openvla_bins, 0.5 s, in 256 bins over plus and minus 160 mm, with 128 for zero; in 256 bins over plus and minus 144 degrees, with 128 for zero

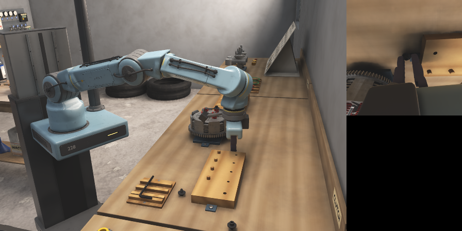R 182 89 970, 5 93 35, -15 36 -92, 15. Base. Camera 460, -5 -93 -35

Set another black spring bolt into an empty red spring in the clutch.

128 128 128 128 128 128 0 128 128 128
